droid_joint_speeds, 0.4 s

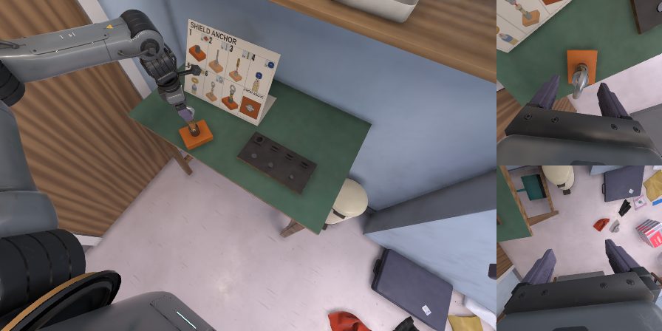R joints -26 130 18 106 -65 30 -53, 448 -437 333, 1 1 -100, 1 -100 -1, 94. L joints 109 68 -121 91 -70 4 -106, 494 489 190, 11 0 -99, -62 -78 -7, 73. Torso joints 560. Base. Head 33 66. Camera 210 33 770, 34 22 -91, 54 -84 0

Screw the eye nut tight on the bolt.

[0.00, 0.00, 0.00, 0.00, 0.00, 0.00, 0.00, 0.00, -0.01, -0.21, -0.05, -0.26, -0.18, 0.23, -0.39, 0.55, 0.000, 0.000, 0.000, 0.000, 0.00, 0.00]
